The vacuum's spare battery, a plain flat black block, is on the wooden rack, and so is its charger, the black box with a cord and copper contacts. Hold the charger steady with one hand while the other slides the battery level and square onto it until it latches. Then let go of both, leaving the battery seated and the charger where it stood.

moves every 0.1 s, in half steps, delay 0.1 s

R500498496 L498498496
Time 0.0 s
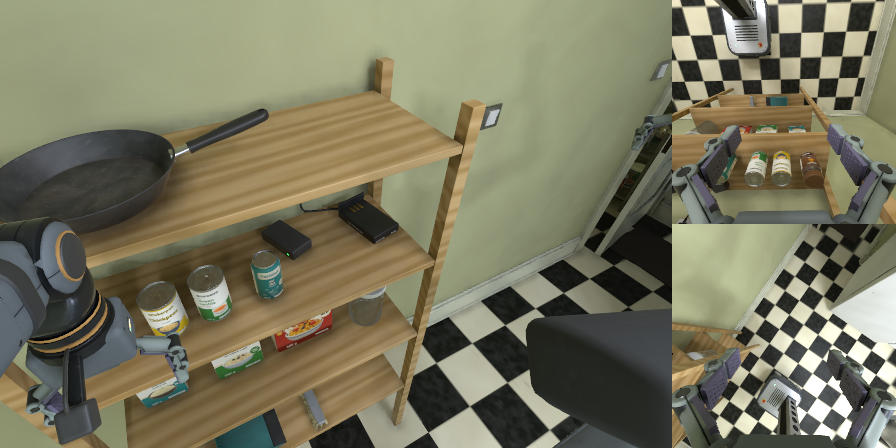C540 R659590403518592535588501452106e666590323 L440611299500600500411500454106e465540222

R494502498
R473518508500498504500
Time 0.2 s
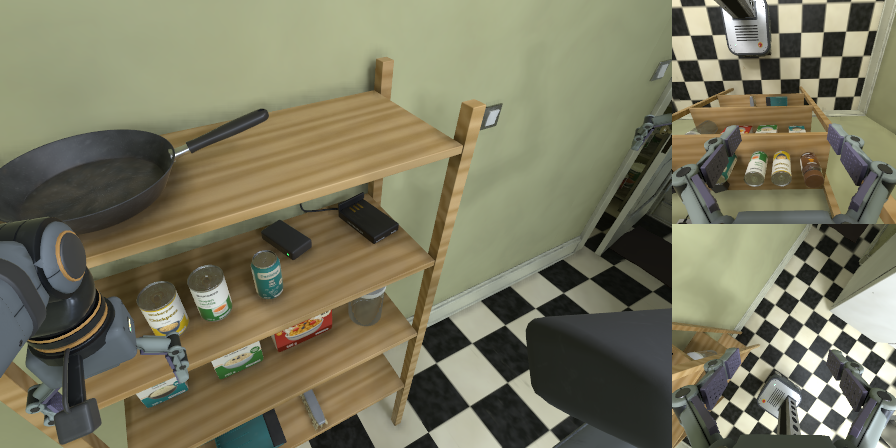C540 R659590403518592535588501452106e666590323 L439610299500600500411500454106e465540222

R434548521499494512500 L500500496
R385582535498492524500
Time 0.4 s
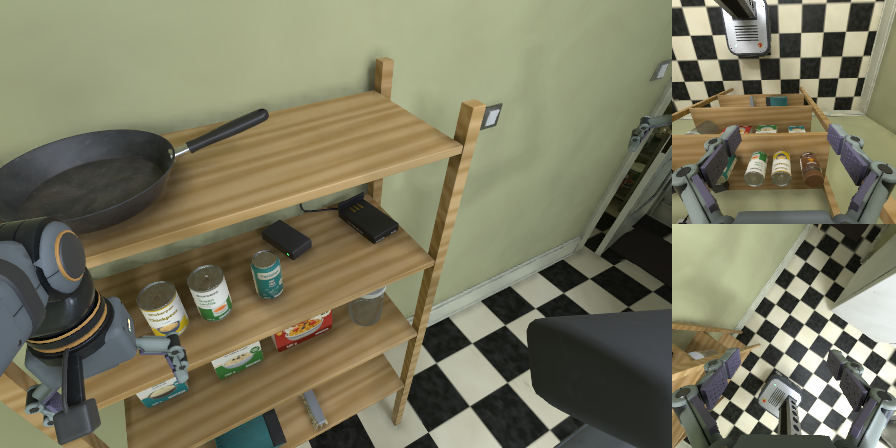C540 R657592404517592535588502452106e666589323 L439610299500600500411500454106e465540222

R334612541495490534500
R291632531492488544500
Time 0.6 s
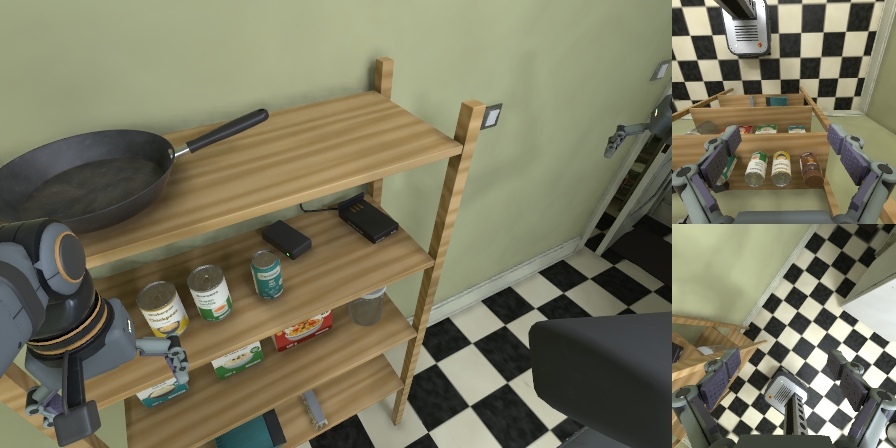C540 R647599407510593535589508454106e665594326 L440610299500600500411500454106e465540223

R263638509488488551500
R251630480483488555500
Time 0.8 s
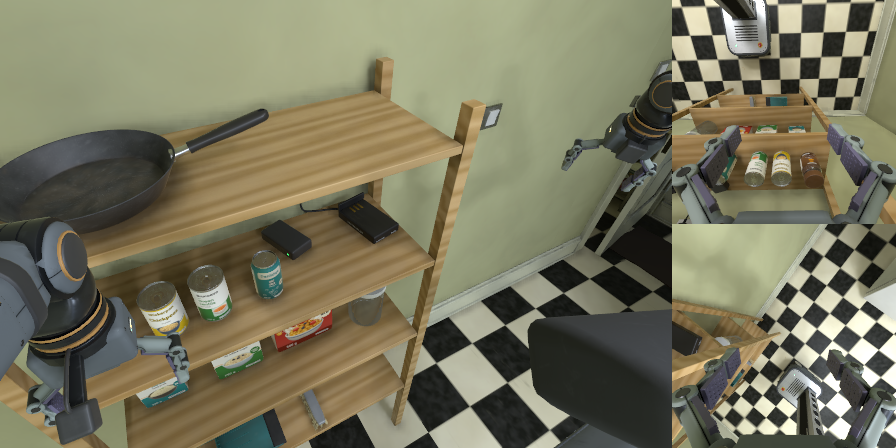C540 R629611411497594533589518457106e661603332 L440611299500600500411500454106e465540223

R259608452481490557500
R284582436480492553500
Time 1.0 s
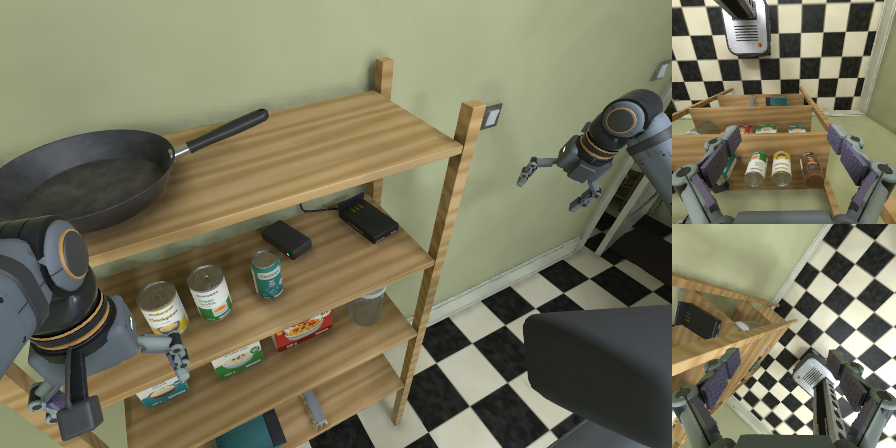C540 R608622410482594528586529458106e657612336 L440611299500600500411500454106e465540223

R327558434480494545500
R378536446483496533500
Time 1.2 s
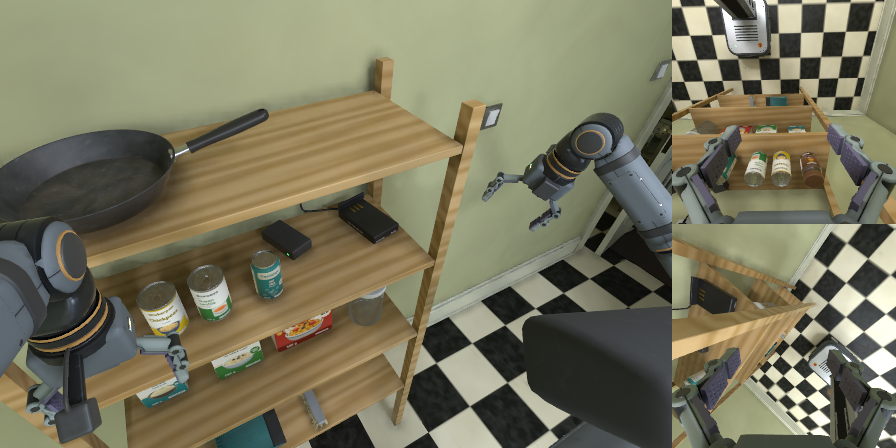C540 R590629405468592522582539458106e652621339 L439611299500600500411500454106e465540222

R431518464488498521500
R469506481
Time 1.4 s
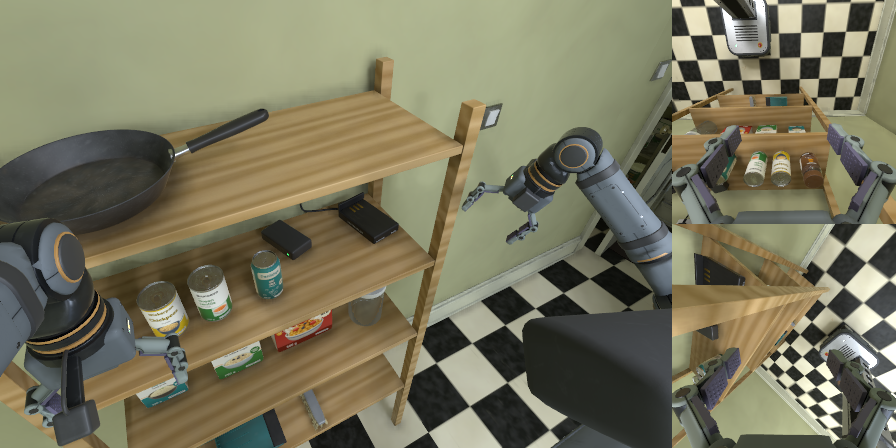C540 R580632400459590518579544457106e648627340 L439611299500600500411500454106e465540222

hold
hold
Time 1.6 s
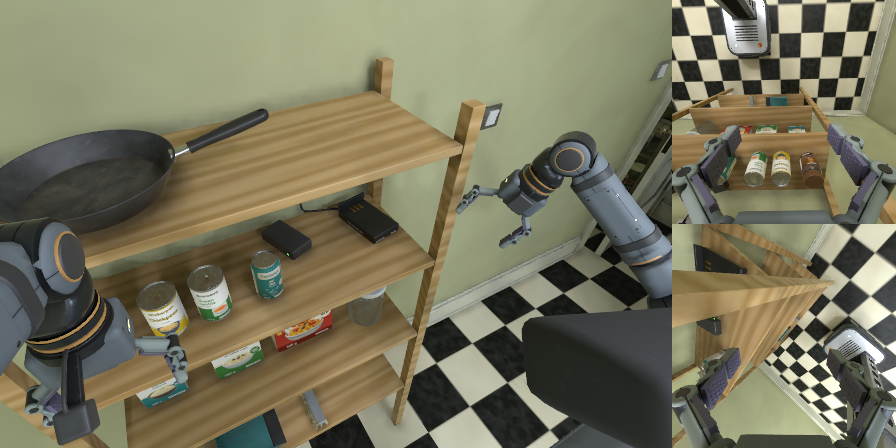C540 R578633399457589516577546456106e647629341 L439611299500600500411500454106e465540222

hold
hold
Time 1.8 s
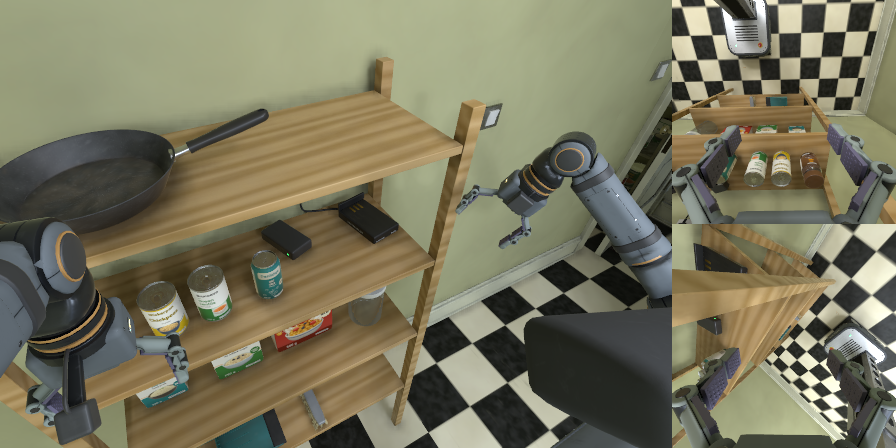C540 R578633399457589516577546456106e647629341 L439611299500600500411500454106e465540222

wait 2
R502496496
hold
R502496494
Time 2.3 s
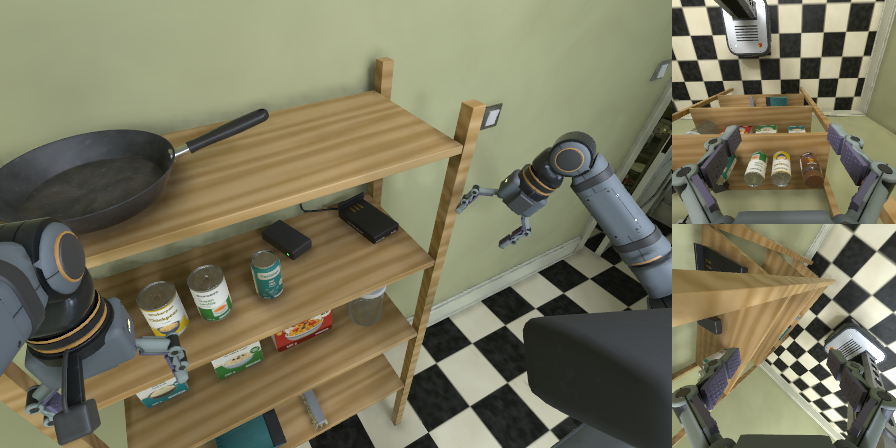C540 R577633399456589516577546456106e647629341 L439611299500600500411500454106e465540222

hold
hold
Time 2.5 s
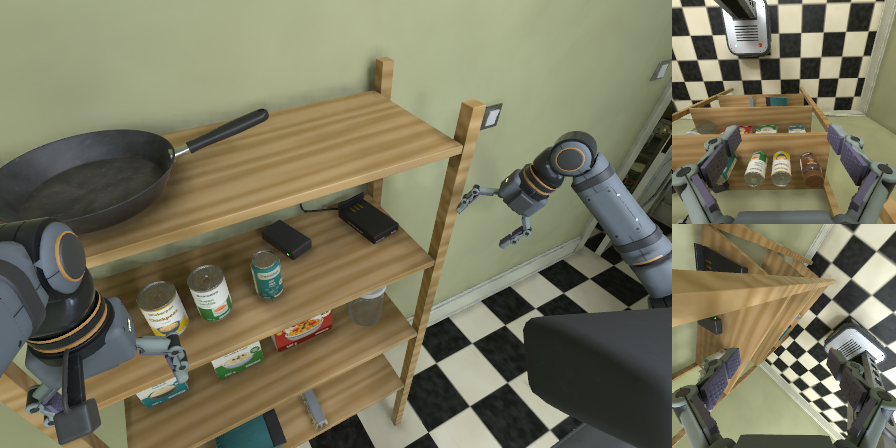C540 R578633399456589516577546456106e647629341 L439611299500600500411500454106e465540222

hold
R482508503502510502500
